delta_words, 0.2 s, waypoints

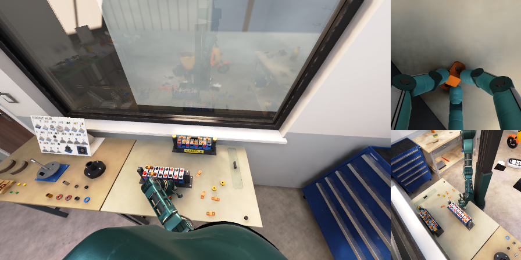R -170 864 267, -7 100 -5, -83 -8 -55, 17, tips 0 -20 153, 14 8 153, -13 8 153. Base. Head 34 46. Camera 1731, 0 72 70, 100 0 0

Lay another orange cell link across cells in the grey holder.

R up 2 tipaway 0 close 15t500509496i488493493m511493494 B500500500
